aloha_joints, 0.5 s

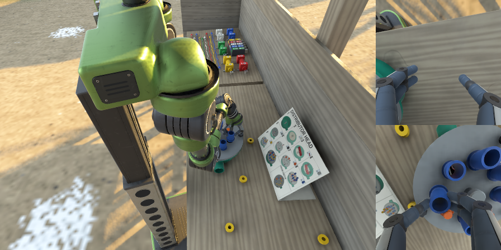R joints -56 14 83 -38 -92 -98, 403 141 990, -3 1 -100, -87 49 3, 29, tips 0 -22 143, 12 24 146, -12 24 146. L joints 43 -11 102 -14 -53 -158, 338 494 933, 0 0 -100, 49 87 0, 80, tips 0 49 145, 12 -48 146, -12 -48 146. Torso joints 827. Base. Camera 16 -561 1888, 13 68 -72, 96 -26 -7
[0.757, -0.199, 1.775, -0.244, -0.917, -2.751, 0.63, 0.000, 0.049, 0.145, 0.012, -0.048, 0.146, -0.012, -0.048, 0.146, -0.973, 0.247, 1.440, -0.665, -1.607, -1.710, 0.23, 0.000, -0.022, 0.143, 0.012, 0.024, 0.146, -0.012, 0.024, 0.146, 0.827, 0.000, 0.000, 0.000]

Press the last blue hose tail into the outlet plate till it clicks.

[0.757, -0.198, 1.774, -0.243, -0.917, -2.752, 0.63, 0.000, 0.049, 0.145, 0.012, -0.048, 0.146, -0.012, -0.048, 0.146, -0.978, 0.258, 1.417, -0.662, -1.595, -1.697, 0.11, 0.000, 0.002, 0.134, 0.012, 0.001, 0.138, -0.012, 0.000, 0.137, 0.827, 0.000, 0.000, 0.000]
